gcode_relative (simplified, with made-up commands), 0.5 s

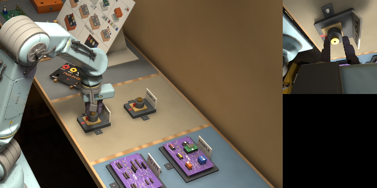R 390 71 61, -1 0 -100, 99 -12 -1, 28. Camera -133 -1016 1057, 44 67 -60, 87 -49 9

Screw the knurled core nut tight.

G91 G1 X4.4 Y-7.9 Z0.1 A0.3 B-0.1 C49.1 S27.6
